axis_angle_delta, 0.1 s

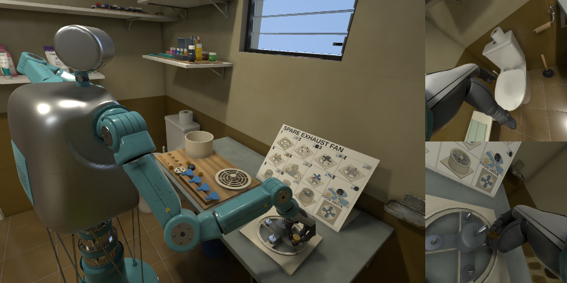R 396 -648 46, 0 1 -100, 68 -74 0, 17, tips 16 31 124, 24 63 125, 6 64 124. L 366 447 157, 0 0 -100, -91 -42 0, 96, tips 15 12 123, 21 -106 124, 4 -106 125. Base. Camera -194 -767 627, 69 59 -42, 66 -75 4

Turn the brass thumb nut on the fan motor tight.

right position: -0.1 -0.1 0.1; rotation: -0.02 0.01 -1.00 23.6; gripper: 1.6; thumb: 0.0 0.0 0.0; index: 0.0 0.0 0.0; middle: -0.1 0.1 0.0
left position: 0.0 0.0 0.0
base: 0.0 0.0 0.0
